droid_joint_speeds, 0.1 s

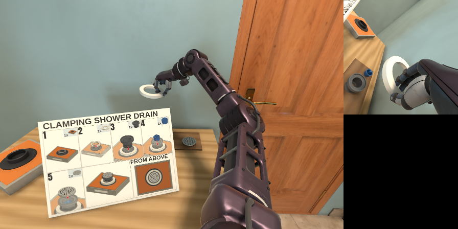R joints 102 90 -69 63 98 -70 -42, 417 -621 279, 31 -17 -94, 94 18 28, 10, tips 14 27 104, 21 50 106, 5 51 105, -8 36 47, -19 35 42. Torso joints 616. Base. Head -62 29. Camera 85 -89 524, 41 -77 -49, -89 -47 -1

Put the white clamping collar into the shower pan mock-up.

[0.01, 0.03, 0.01, 0.01, 0.01, -0.01, -0.01, 1.00, 0.000, 0.000, 0.000, 0.000, 0.000, 0.000, 0.000, 0.000, 0.000, 0.000, 0.000, 0.000, 0.000, 0.000, 0.000, 0.000, 0.170, 0.120, 0.34, 0.00, 0.00]
